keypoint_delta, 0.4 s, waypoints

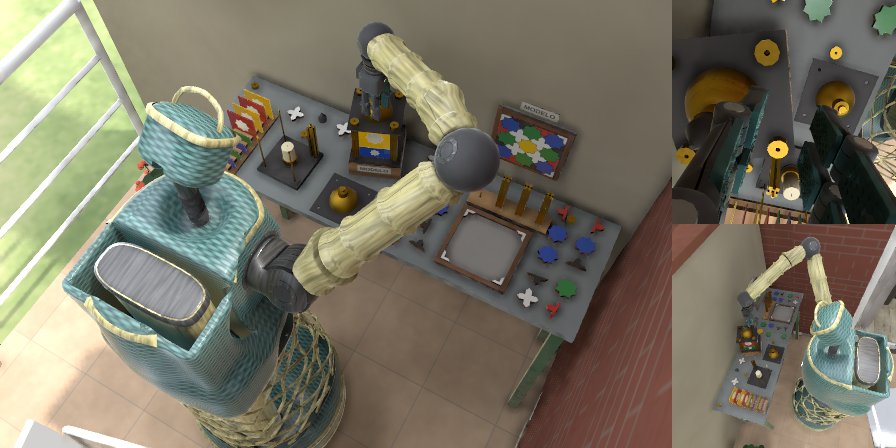R 19 1355 1125, -1 100 0, -52 0 -85, 34. Base. Camera 1678, -5 87 49, 100 6 0

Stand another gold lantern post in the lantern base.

R643509447501499501503499500
